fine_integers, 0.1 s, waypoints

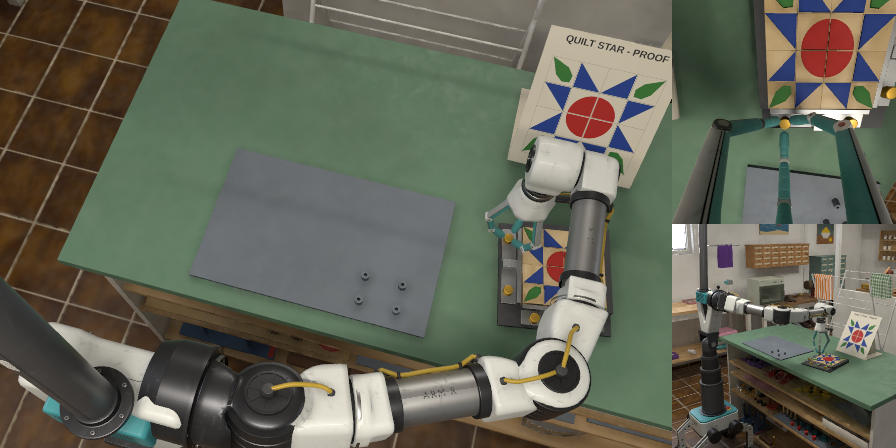R 542 -531 40, 0 0 -100, -93 36 0, 18, tips 0 -13 198, 13 8 199, -15 9 199. Base. Camera -82 -333 1333, 39 10 -91, 25 -97 0
54212,-53074,4032,17721,-25907,-24,1846,0,-1349,19820,1319,824,19877,-1522,933,19889,0,0,0

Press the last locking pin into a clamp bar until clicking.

54044,-53310,11945,17708,-25902,84,6803,0,-4063,19940,3538,2067,19944,-3622,2099,19997,3,2,0
